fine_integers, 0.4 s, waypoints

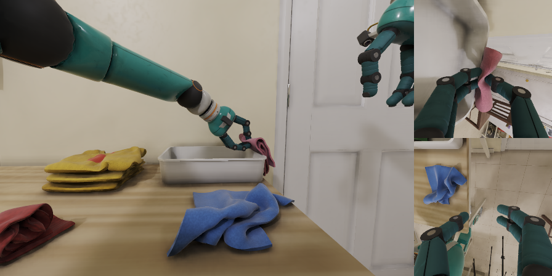R 491 -303 997, 1 20 -98, 18 -96 -19, 50, tips 0 -34 146, 12 33 147, -12 33 147. L 742 -123 883, 38 -72 -57, 20 -54 82, 3, tips 0 11 144, 12 -10 145, -12 -10 145. Base. Head 0 6. Camera 185 0 951, 99 0 -10, 0 -100 0
49117,-30305,99686,-29313,-2665,-413,4985,0,-3412,14560,1152,3290,14667,-1151,3277,14681,74240,-12286,88306,21529,4487,3152,341,0,1081,14382,1152,-972,14512,-1151,-968,14547,0,0,0,15,1012

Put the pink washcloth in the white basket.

49118,-30297,99687,-29315,-2666,-411,5022,0,-3436,14562,1152,3308,14664,-1151,3293,14677,74146,-5692,86197,21938,3222,2475,0,0,-172,13744,1151,-8,14103,-1151,32,14146,10,-8,0,11,1012
